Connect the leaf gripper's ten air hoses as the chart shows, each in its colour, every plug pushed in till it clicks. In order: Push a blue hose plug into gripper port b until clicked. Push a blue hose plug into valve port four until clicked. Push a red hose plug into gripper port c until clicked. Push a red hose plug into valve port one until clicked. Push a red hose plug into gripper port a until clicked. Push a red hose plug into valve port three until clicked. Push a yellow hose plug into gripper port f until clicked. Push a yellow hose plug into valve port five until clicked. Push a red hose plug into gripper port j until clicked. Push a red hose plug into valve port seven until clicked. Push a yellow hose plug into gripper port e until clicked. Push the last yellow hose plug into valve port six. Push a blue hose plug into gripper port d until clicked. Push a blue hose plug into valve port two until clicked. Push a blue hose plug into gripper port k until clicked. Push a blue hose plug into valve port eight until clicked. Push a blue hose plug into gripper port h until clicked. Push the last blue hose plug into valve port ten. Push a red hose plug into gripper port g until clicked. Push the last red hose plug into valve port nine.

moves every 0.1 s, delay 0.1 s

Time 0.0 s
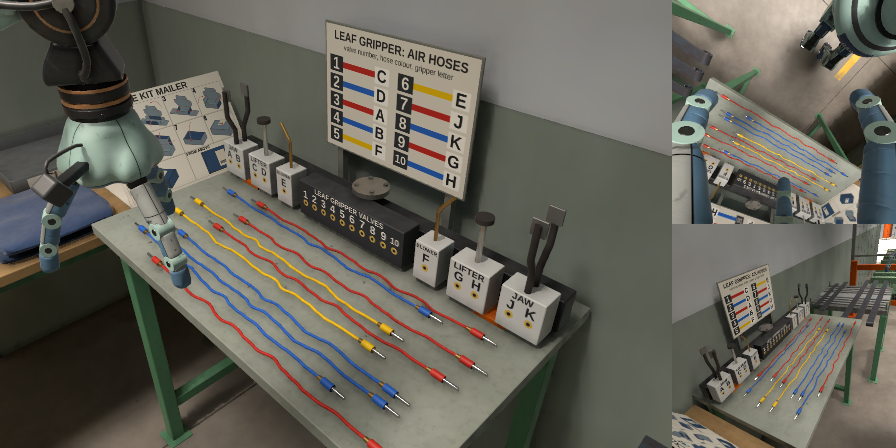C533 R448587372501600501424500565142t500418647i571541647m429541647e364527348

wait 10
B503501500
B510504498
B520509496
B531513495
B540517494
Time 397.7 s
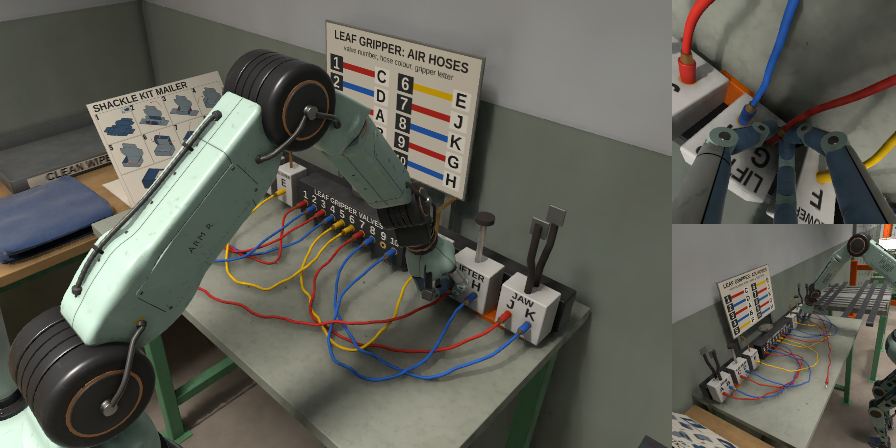C533 R557678463543588520428520567005t500484647i504505643m495507644e485562408

R499500499t500493500i516507504m486504503
R497500498i518507504m488504503
R497499497i508504502m492503502
R497499497t500499500i502501500m495502501
R497498497m499501500
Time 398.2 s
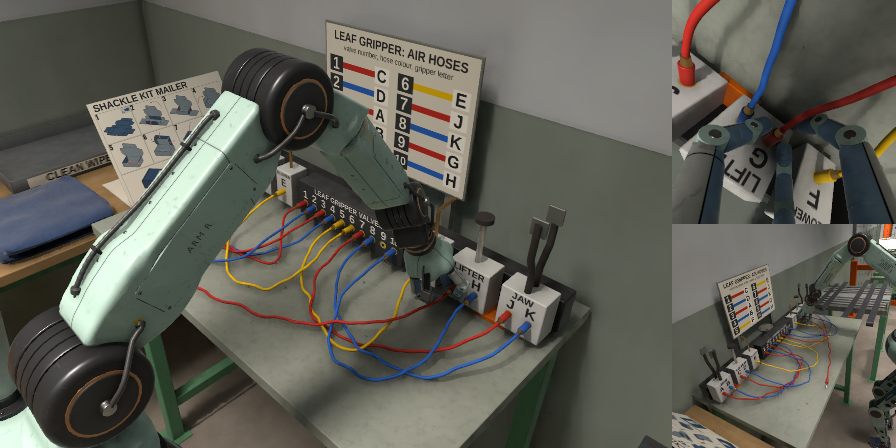C533 R556678462543588520428520567031t500477646i521512647m481511646e485561407

R497499498t500501500i498499500
R499499499
hold
hold
R495487496500500499500
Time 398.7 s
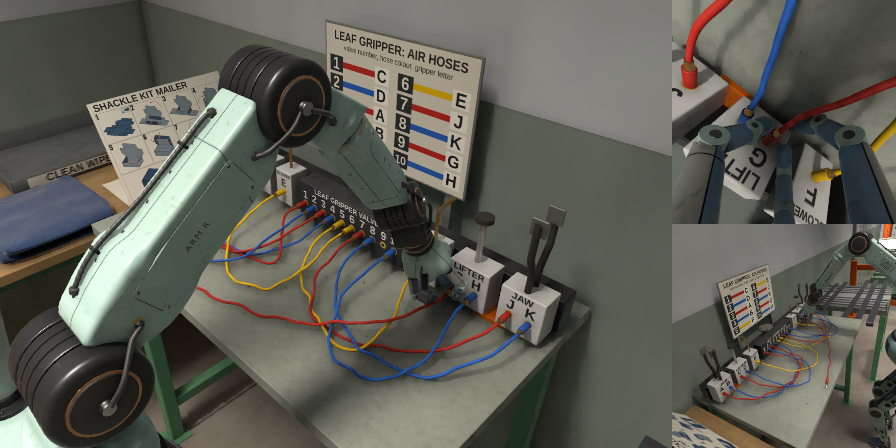C533 R556677461543588520428520567030t500477646i520511647m480512646e484560407

R487474493500499499500
R470470496498494500500
R455475502495490501500
R448482507493487502500
R444489510492484502500
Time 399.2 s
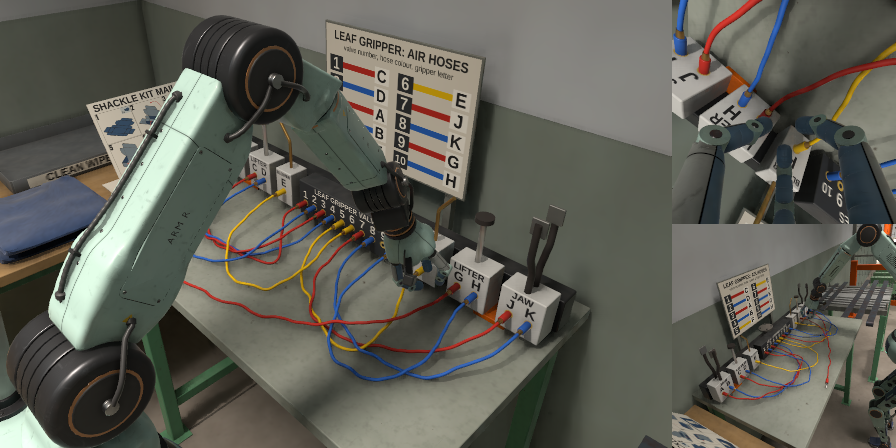C533 R544666460542588521423522560030t500477646i520511647m480512646e475550402

R443493512491482503500
R443495513490481503500
R443496514490480503500
R442497514490479504500
R443497514490478504500
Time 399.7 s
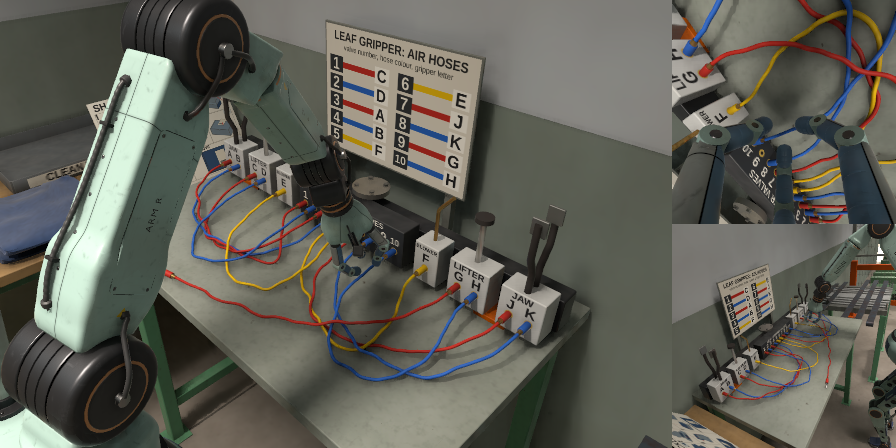C533 R513662466532593518408527528030t500477646i520511647m480512646e461543401

R443498513490478504500
R442498514490477504500
R443498514491476505500
R443498515491476505500
R442498515492476505500
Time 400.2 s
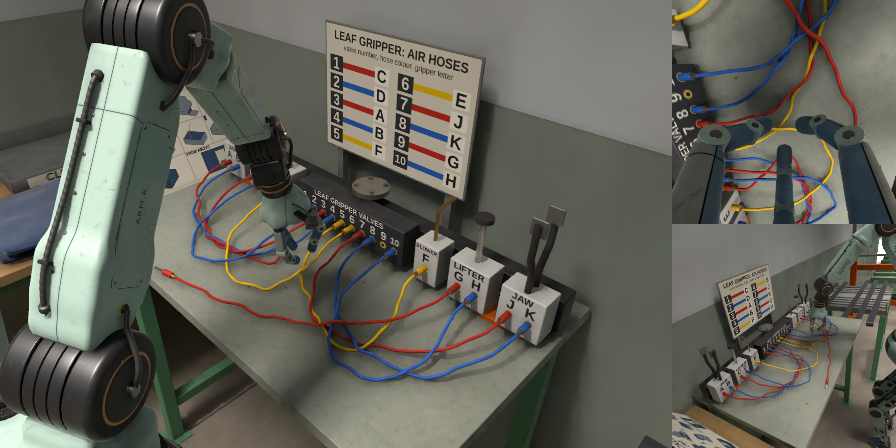C533 R481660473521597511404522483030t500477646i520511647m480512646e452541403

R442499515492476505500
R443499515493476505500
R443499515494477505500
R442498514495477505500
R443498514495478505500
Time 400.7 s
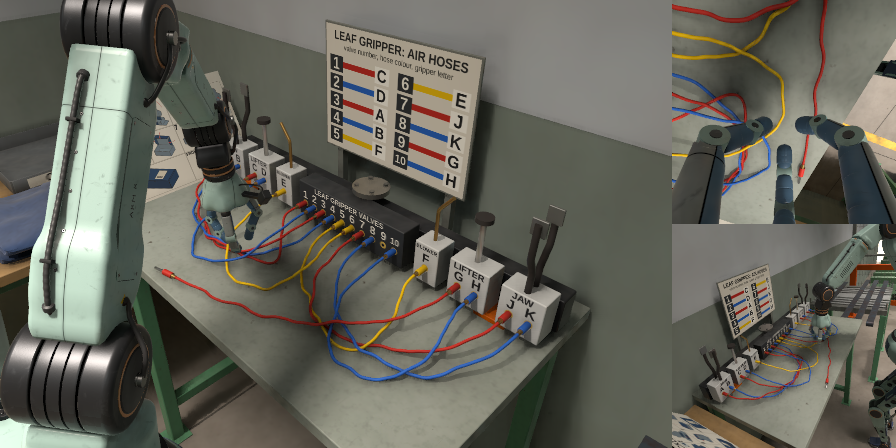C533 R450659480510599504420510441030t500477646i520511647m480512646e442543409

R444499514496479505500
R448499514498482505500
R453499512499485504500
R463499509499489503500
R474500506499492502500
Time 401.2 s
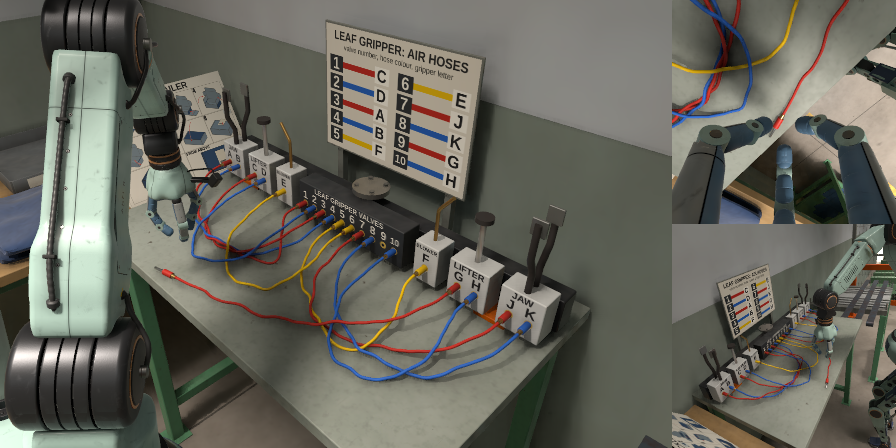C533 R420658487502600500446501416030t500477646i520511647m480512646e432547416

R487500504
hold
R500500500501500501500
hold
hold
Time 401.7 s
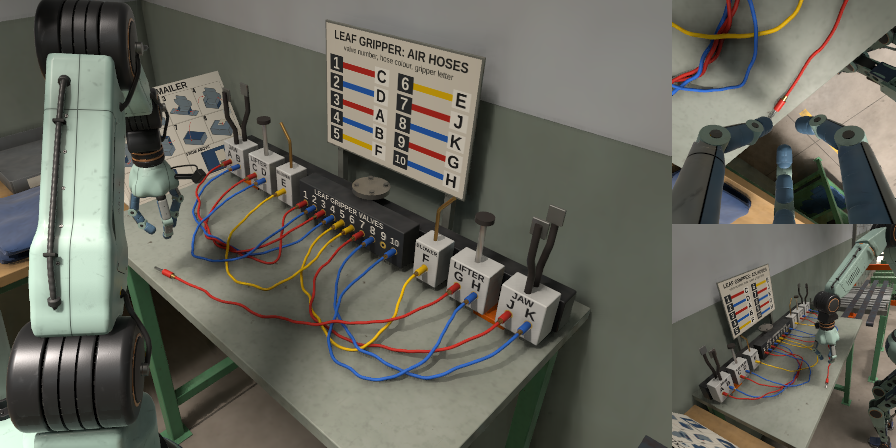C533 R413658489500600500452500412030t500477646i520511647m480512646e429549417

R502510500498500500500
R504521499496500499500
R505531499
R506537499501498500500
R506536498503497501500
